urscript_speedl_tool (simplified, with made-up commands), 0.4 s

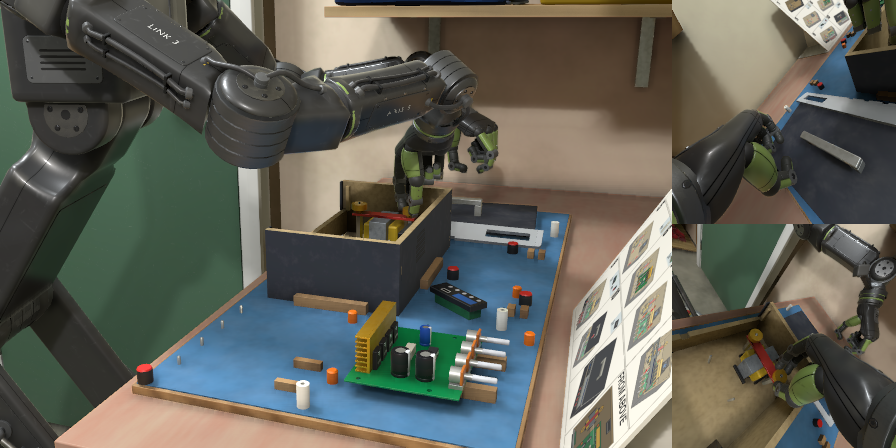R 111 298 1081, -1 100 0, -15 -1 99, 16, tips 15 32 124, 24 62 125, 6 63 125, -10 40 63, -21 40 57. L 245 304 1307, 11 98 -13, -67 17 72, 11, tips 18 -28 106, 18 -66 108, 6 -43 74, -10 -40 66, -22 -39 60. Base. Camera 390, 0 29 96, 100 1 0

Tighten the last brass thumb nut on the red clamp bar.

right: speedl(in_tool([0.003, 0.000, -0.001, 0.00, 0.00, 0.94]), a=5)
right: rq_move(255)
right: set_thumb([0.000, 0.000, 0.000])
right: set_index([0.000, -0.004, 0.000])
right: set_middle([0.000, 0.000, 0.000])
right: set_ring([0.000, 0.001, -0.010])
right: set_little([0.000, 0.000, -0.008])
left: speedl(in_tool([0.001, 0.000, -0.001, 0.00, 0.00, 0.00]), a=5)
left: rq_move(225)
left: set_thumb([0.000, 0.000, 0.000])
left: set_index([0.000, 0.000, 0.000])
left: set_middle([0.000, 0.000, 0.000])
left: set_ring([0.000, 0.000, 0.000])
left: set_little([0.000, 0.000, 0.000])
set_base([0.000, 0.000, 0.000])
